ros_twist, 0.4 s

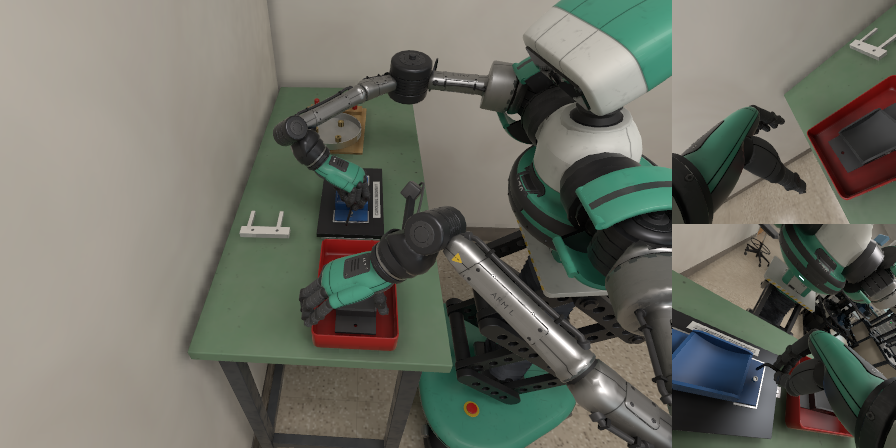R 466 -48 94, -12 1 -99, -98 18 12, 0, tips 16 38 124, 24 53 126, 6 53 126, -10 43 56, -22 42 51. L 464 279 168, 0 0 -100, -100 1 0, 96, tips 15 10 124, 21 -102 125, 4 -104 125, -12 -104 121, -28 -102 104. Base. Camera 448 622 695, 6 -70 -71, -100 -7 -2

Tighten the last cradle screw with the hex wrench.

right_twist: {linear: {x: 0.018, y: 0.007, z: -0.023}, angular: {x: 0.19, y: 0.00, z: 0.05}}
right_gripper: {position: 0.000}
right_thumb: {thumb_x: -0.003, thumb_y: 0.000, thumb_z: 0.002}
right_index: {index_x: 0.000, index_y: 0.000, index_z: 0.000}
right_middle: {middle_x: 0.000, middle_y: 0.000, middle_z: 0.000}
right_ring: {ring_x: 0.000, ring_y: 0.000, ring_z: 0.000}
right_little: {little_x: 0.000, little_y: 0.000, little_z: 0.000}
left_twist: {linear: {x: 0.000, y: 0.000, z: 0.000}, angular: {x: 0.00, y: 0.00, z: 0.00}}
left_gripper: {position: 0.096}
left_thumb: {thumb_x: 0.000, thumb_y: 0.000, thumb_z: 0.000}
left_index: {index_x: 0.000, index_y: 0.000, index_z: 0.000}
left_middle: {middle_x: 0.000, middle_y: 0.000, middle_z: 0.000}
left_ring: {ring_x: 0.000, ring_y: 0.000, ring_z: 0.000}
left_little: {little_x: 0.000, little_y: 0.000, little_z: 0.000}
cmd_vel: {linear: {x: 0.000, y: 0.000}, angular: {z: 0.000}}
